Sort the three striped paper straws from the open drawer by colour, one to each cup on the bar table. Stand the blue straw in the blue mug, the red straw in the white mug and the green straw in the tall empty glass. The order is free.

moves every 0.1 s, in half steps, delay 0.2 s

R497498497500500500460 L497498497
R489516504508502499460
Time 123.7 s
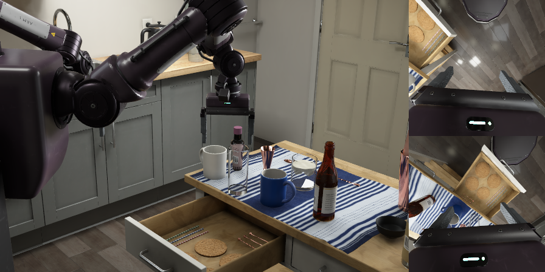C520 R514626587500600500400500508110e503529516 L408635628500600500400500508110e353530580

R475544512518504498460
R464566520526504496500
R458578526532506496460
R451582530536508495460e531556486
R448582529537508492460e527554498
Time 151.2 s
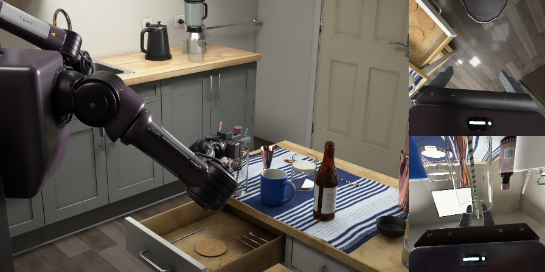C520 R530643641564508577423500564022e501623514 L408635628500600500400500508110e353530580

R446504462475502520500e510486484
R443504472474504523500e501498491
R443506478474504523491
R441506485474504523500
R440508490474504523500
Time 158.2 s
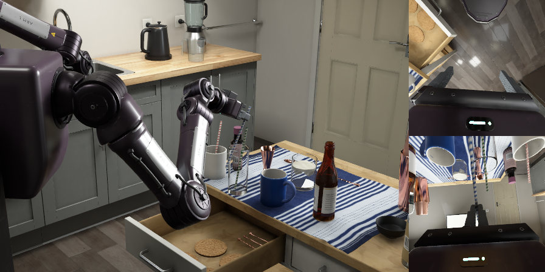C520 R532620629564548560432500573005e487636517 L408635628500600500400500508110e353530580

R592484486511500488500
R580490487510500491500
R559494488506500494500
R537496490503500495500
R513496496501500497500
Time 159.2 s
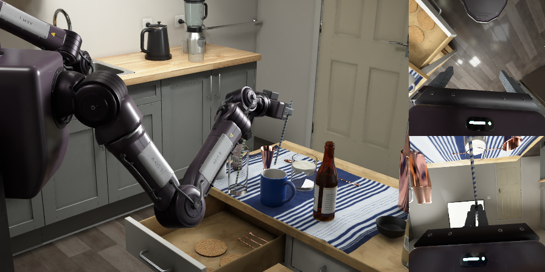C520 R561615626569532564432500573005e484638519 L408635628500600500400500508110e353530580

R497546499494500508500
R497560499492500509500
R500566500492500509500
R500568500490500509500
R499562498490500509500
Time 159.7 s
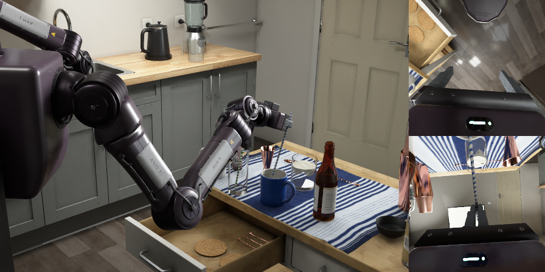C520 R561627626567539563432500573005e482639518 L408635628500600500400500508110e353530580

R497554499492502509500e503498501
R497546499494500508500
R499538496495500506500
R497528499497500503500
R497520499497500503500
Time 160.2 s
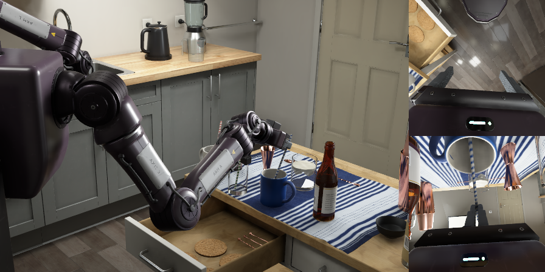C520 R562643626564549559432500573005e481640518 L408635628500600500400500508110e353530580

R497512499
R497504497
hold
hold
hold
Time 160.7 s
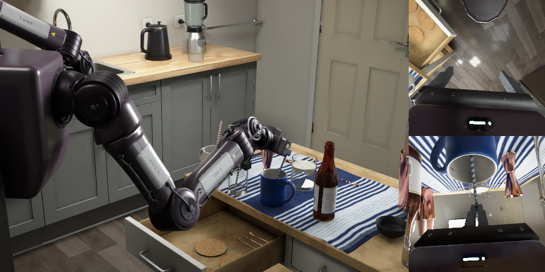C520 R562648626563551558432500573005e481640519 L408635628500600500400500508110e353530580

R497496499500500500517
hold
hold
hold
hold
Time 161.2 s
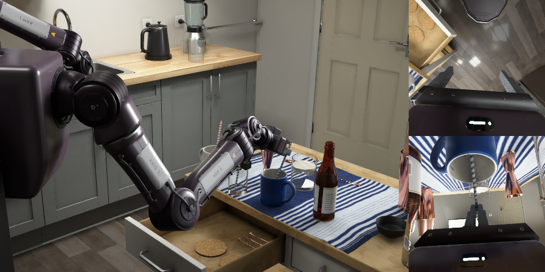C520 R562647626563551558432500573005e481640519 L408635628500600500400500508110e353530580

hold
hold
hold
R482486483
R467472468500500500540
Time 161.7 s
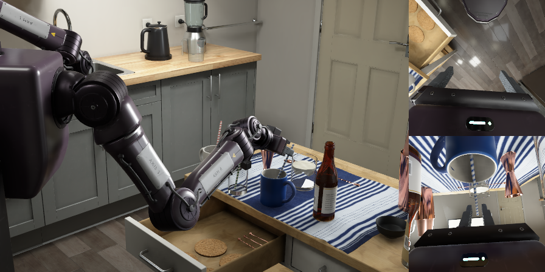C520 R562647626563551558432500573022e481640519 L408635628500600500400500508110e353530580

R455460458500500500540
R449452453500500500540
R449454453500500500540
R455458458500500500540
R462466466500500500540
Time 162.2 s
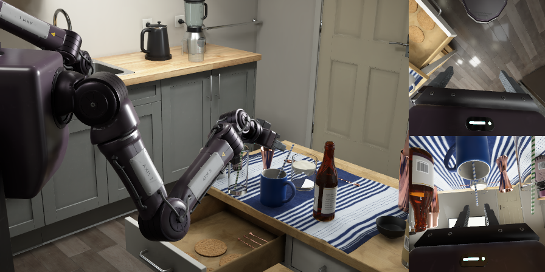C520 R551639617563551558432500573041e476643512 L408635628500600500400500508110e353530580

R473474473500500500540
R484484484500500500540
R494494494500500500536
hold
hold
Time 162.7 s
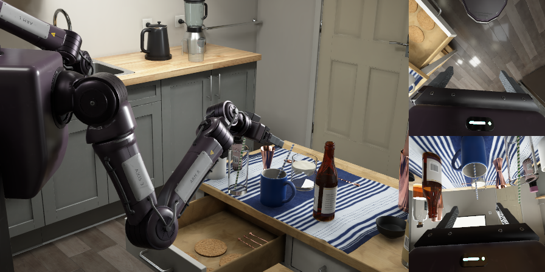C520 R544632610563551558432500573096e469645509 L408635628500600500400500508110e354530580

hold
hold
hold
hold
hold
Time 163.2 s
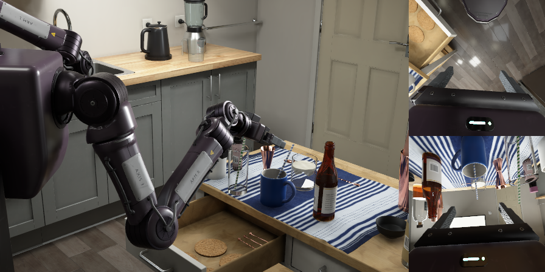C520 R544632610563551558432500573102e469645509 L408635628500600500400500508110e353530580

hold
hold
hold
hold
hold
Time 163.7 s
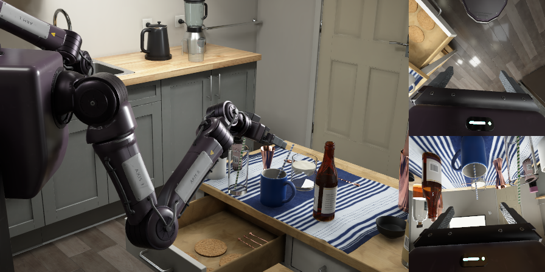C520 R544632610563551558432500573110e469645509 L408635628500600500400500508110e353530580

hold
hold
hold
hold
hold
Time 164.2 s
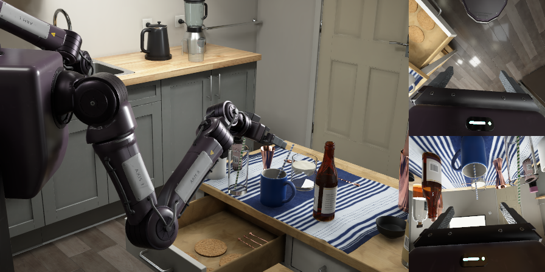C520 R544632610563551558432500573110e469645509 L408635628500600500400500508110e353530580

hold
hold
hold
hold
hold
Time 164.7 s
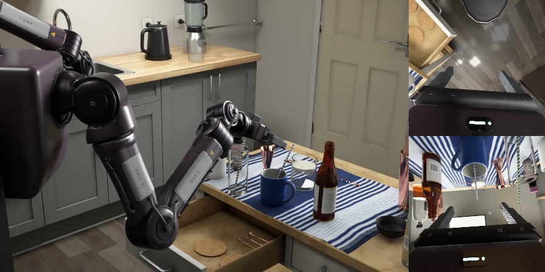C520 R544632610563551558432500573110e469645509 L408635628500600500400500508110e353530580

done
